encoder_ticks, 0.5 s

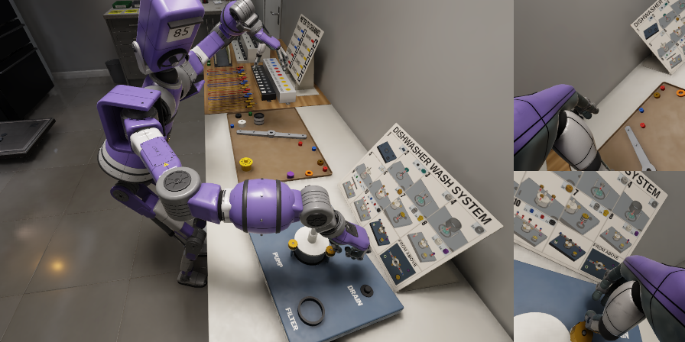R joints 111 57 -81 61 85 -53 0, 658 -429 106, 1 0 -100, 100 5 1, 20, tips 23 36 121, 24 71 125, 6 71 126, -10 40 66. L joints 144 69 -73 126 90 -97 56, 419 239 333, 0 0 -100, -100 0 0, 96, tips 15 12 123, 21 -106 124, 4 -106 125, -13 -107 122. Torso joints 408. Base. Camera 469 -828 730, -7 74 -66, 100 9 -1
3306,2696,1129,2738,3013,1442,2053,20,23,36,121,24,71,125,6,71,126,-10,40,66,3685,2834,1213,3478,3077,940,2686,96,15,12,123,21,-106,124,4,-106,125,-13,-107,122,408,0,0,2048

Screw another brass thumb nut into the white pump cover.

3298,2756,1126,2855,2978,1441,2124,42,9,12,125,24,71,125,6,71,126,-10,40,66,3688,2837,1215,3483,3081,938,2688,96,15,12,123,21,-106,124,4,-106,125,-13,-107,122,408,0,0,2048
